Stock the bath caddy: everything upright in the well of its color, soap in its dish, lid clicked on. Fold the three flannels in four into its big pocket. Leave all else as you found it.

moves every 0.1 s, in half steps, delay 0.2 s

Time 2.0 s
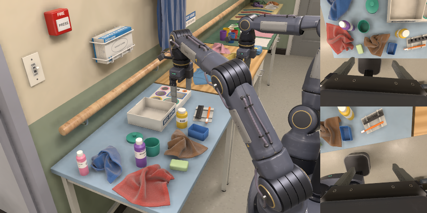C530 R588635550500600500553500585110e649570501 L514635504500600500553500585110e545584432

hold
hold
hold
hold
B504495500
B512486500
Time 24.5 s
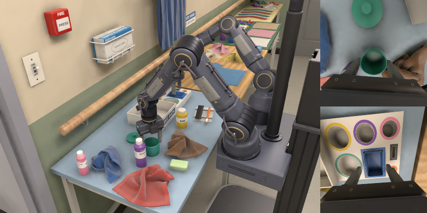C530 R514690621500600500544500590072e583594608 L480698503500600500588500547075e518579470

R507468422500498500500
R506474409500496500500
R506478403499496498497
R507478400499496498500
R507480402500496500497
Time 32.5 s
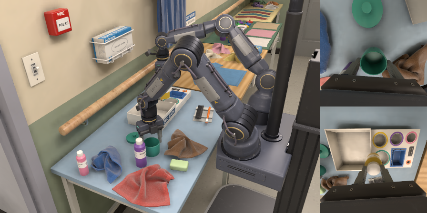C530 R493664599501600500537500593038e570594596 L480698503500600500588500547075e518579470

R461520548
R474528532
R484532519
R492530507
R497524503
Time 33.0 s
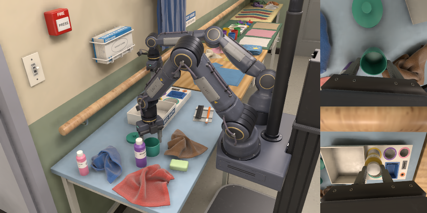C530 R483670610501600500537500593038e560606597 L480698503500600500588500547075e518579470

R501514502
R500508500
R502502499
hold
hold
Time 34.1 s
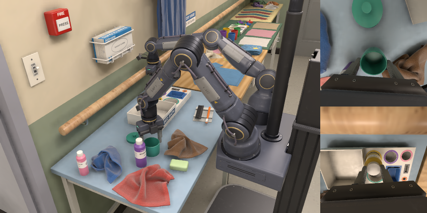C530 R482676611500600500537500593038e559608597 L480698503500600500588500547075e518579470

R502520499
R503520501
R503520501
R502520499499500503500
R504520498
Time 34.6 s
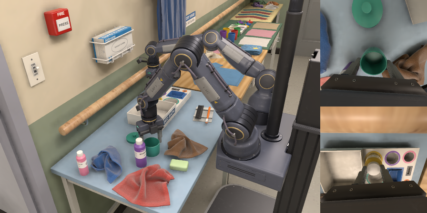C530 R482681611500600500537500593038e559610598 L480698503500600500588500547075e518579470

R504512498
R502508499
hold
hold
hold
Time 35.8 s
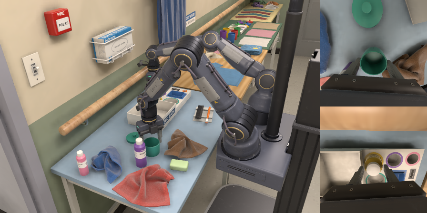C530 R482685611500600500537500593057e559611599 L480698503500600500588500547075e518579470

hold
R502490499 L503494501
R504480500 L503486501
R506466500 L501474502
R511458500 L502462504
R520452502500502500500 L504454505
R535450507500504500500 L502448506
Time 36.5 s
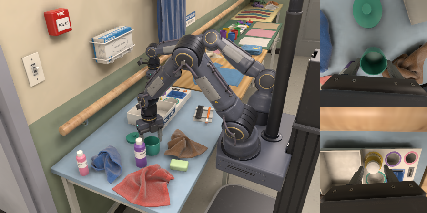C530 R483680611500600500537500593057e560608598 L480695504500600500588500547075e521578468

R557458511500506500500 L502446506
R574468513500506500500e566450525 L502446506
R589478516500508500500 L506450508
R594482520500508500500 L505454513499502498500
R600484522500510500500 L507462523499504498500
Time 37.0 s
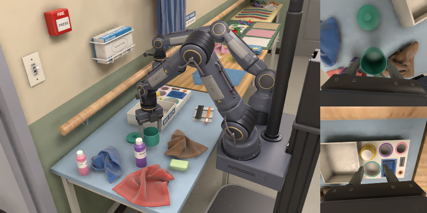C530 R496670613499600500540500591057e575595603 L480682505500600500588500547075e527574464

R601484519499510498500 L510474535500506500500
R601484519499508498500 L513486549500506500500
R601484519500508500500 L516492554500506500500
R596486519500510500500 L517496558500508500500
R598484518499510498500 L518498560501508502500
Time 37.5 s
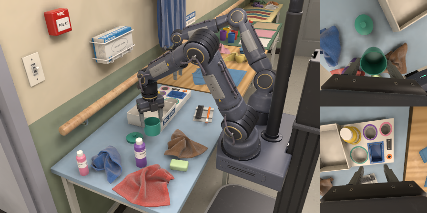C530 R521666619500600500548500588057e597583603 L482675514501600500590500543075e528574467

R601484519499508498500 L516498560501510502500
R601484519500508500500 L515496559501508502500
R598484518500508500500 L517496558500508500500
R598484518499510498500 L516498560500508500500
R596486519499510498500 L517498562500510500500
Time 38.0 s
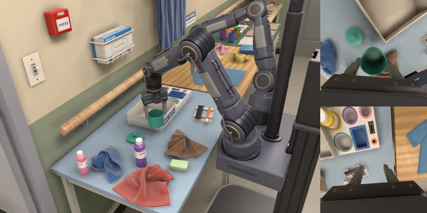C530 R547663624499600500555500584057e617575597 L486674529500600500593500536075e525575476

R599486520500510500500 L518500564502508499500
R598484518500508500500 L519500568502508499500
R598484518500508500500 L521502572500508500500
R596484519499508498500 L520504576501508502500
R596484517499510498500 L521504578501510502500
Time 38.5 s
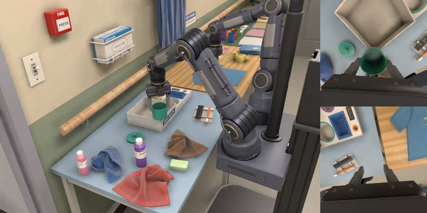C530 R572659629499600500561501579057e632570585 L491674547500600500596500529075e523578487

R584486515500508500500 L521504578500510500500
R565490510500506500500 L520504576500508500500
R542494507 L518504577502508499500
R525494503501502497500 L519504579502508499500
R513496499 L521504578502508499500
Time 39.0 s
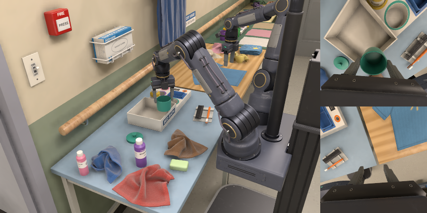C530 R592656633499600500567501575057e638568576 L496675567500600499598500522075e522585503

L520504576501508502500
L520504576501510502500
R499498498 L520504576500510500500
L518508570502508499500
L517512562503506501500
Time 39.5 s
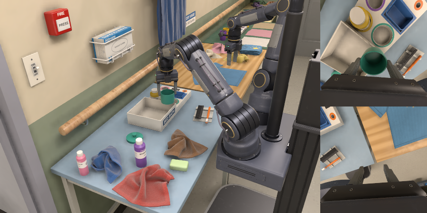C530 R595656633500600500567500574057e639568575 L501677588500600499599500513075e523595519

L514520550503506501500
L510526535
L506532521
L505530511500500500500
L502522506
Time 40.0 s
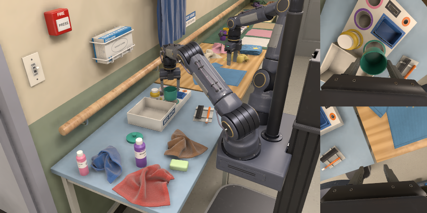C530 R595656634500600500567500574057e639568575 L504682602500600500600500509075e525604529

L501512502
L502506499
hold
hold
hold
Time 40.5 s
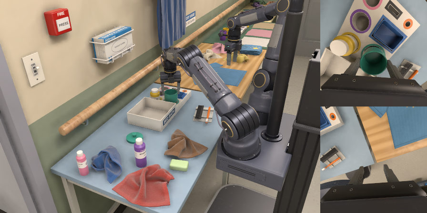C530 R595656634500600500567500574057e639568575 L505687603500600500600500509075e525607531

hold
hold
R500498496 L498498494
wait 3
L501500497
L501502497
L500508496
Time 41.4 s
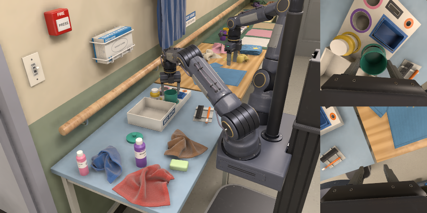C530 R595656633500600500567500574057e639568575 L505687603500600500600500509075e525606530

L500512496
L500516496
L501518497
L501520497
L501520497
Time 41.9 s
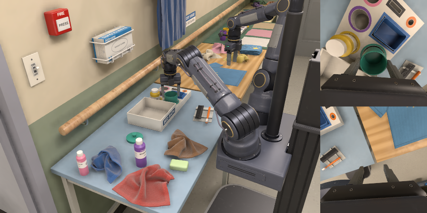C530 R595656633500600500567500574057e639568575 L505691603500600500600500509075e525608531

L501518497
L501518497
L501514497
L499510498
L499504498
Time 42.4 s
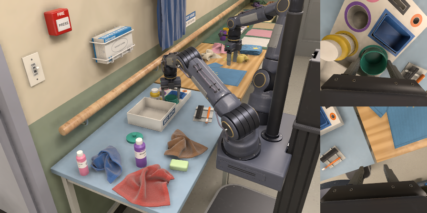C530 R595656633500600500567500574057e639568575 L505696603500600499600500509075e524610532

hold
hold
L501502497500500500513
hold
hold
hold
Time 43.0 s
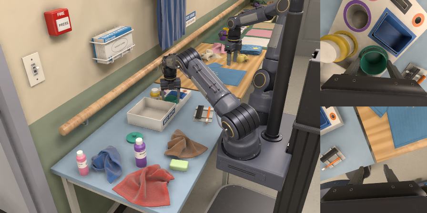C530 R595656633500600500567500574057e639568575 L505697603500600499600500509085e524610532

L501496497
hold
hold
hold
L501490497500498500500
L501482497500496500500
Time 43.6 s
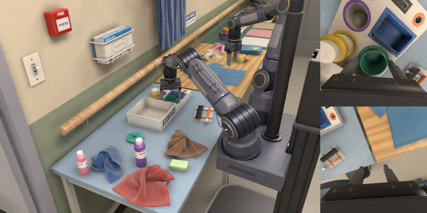C530 R595656633500600500567500574057e639568575 L505697602500600499600500509088e524610532

L501468497503492501500
L500458496503488501500
L503452492502482499500
L507456491503478497496
L512466487505472496500
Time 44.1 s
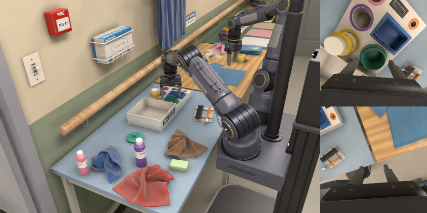C530 R595656633500600500567500574057e639568575 L505689602500600501598500518088e525605530

L512474482507468495500
L515482479508464493500
L516486476508464493497
L517488478508464493500
L517488478508464493497
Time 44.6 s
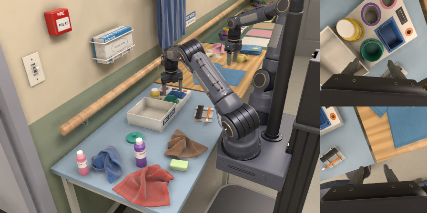C530 R595656633500600500567500574057e639568575 L508683598504600507589493545081e526597523

L517488478508464493500
L515488479508464493497
L515488479508464493500
L515488479508462493497
L515488479508462493500
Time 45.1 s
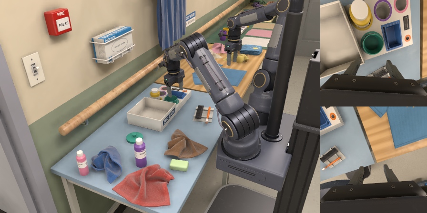C530 R595656633500600500567500574057e639568575 L512680593507598516569484571075e528589515

L515488479508464493497
L515488479508464493500
L514488477508464494497
L515488479510464494500
L514488477510464492497
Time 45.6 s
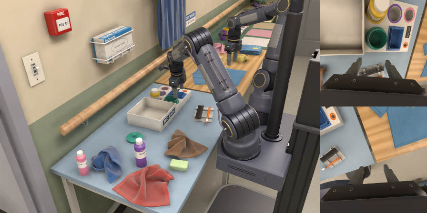C530 R595656633500600500567500574057e639568575 L516677588506597525541474588066e532581508

L515490479507464491500
L515492479507464491496
L516498481506464489500
L517502482507466486500
L520510485506468482500
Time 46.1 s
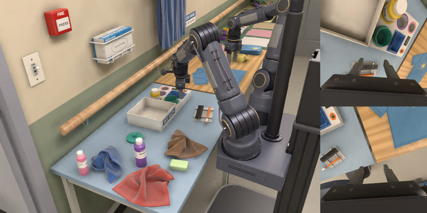C530 R595656633500600500567500574057e639568575 L520675583504594534508466594059e536576501

L521514487504470479500
L521518487505470476500
L521520487505470476496
L521518487506470478500
L521518487506470478500
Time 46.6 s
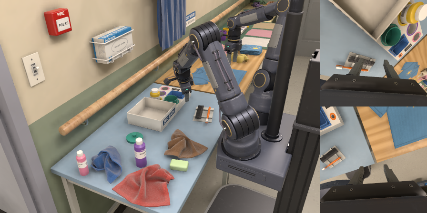C530 R594656633500600500567500574057e639568575 L525680580511591540475463589059e535576499

L521518487505470476500
L521518489505470476500
L521518489505470476500
L521518487506470478496
L521520487505470476500
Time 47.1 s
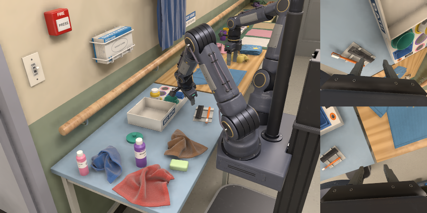C530 R595656633500600500567500574057e639568575 L530685578517586548445468577055e530577496

L519520488505470476500
L520520490505470476500
L520518490506470478500
L519516488506470478500
L519518488506470478496
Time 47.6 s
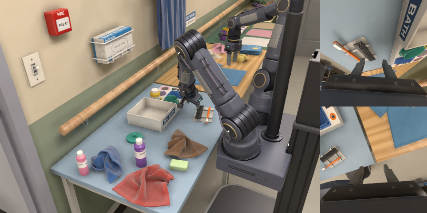C530 R595656633500600500567500574057e639568575 L535690575520579558420479556051e519582492

L519518488505470476500
L517518489505472476500
L515514489505474481500
L514512492505478485500
R501498497 L511508495504486488500
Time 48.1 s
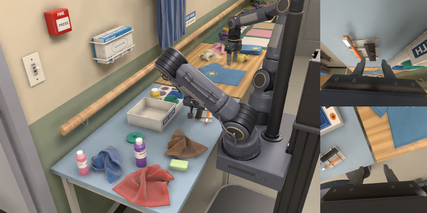C530 R594656633500600500567500574057e639568575 L539695573519573566406494533047e501598485

L507504495503492492500
L503500497501496497500
hold
hold
hold
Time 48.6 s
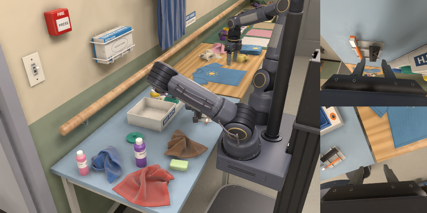C530 R594656633500600500567500574057e639568575 L541696572518571569403500525047e496605483

hold
hold
L502500499
L502502499
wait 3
L500502500
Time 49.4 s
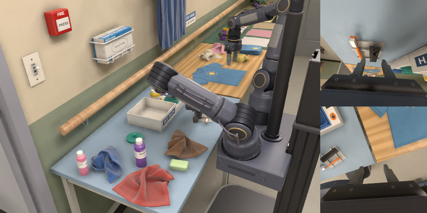C530 R594656633500600500567500574057e639568575 L541696572518571569403500525047e496605483

L502504504500500500497
L503510507
L505516511500498500500
L505520513
L505520513
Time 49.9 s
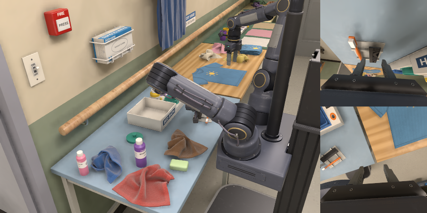C530 R594656633500600500567500574057e639568575 L541699574517571569403500525046e494608485

L505520513
L505518513
L504512509
L502508506
L502506504
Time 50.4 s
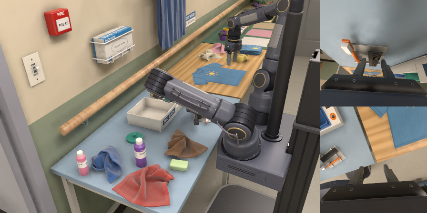C530 R594656633500600500567500574057e639568575 L543704577517571569403500524044e492614490

hold
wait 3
L501500497500500500496
hold
hold
hold
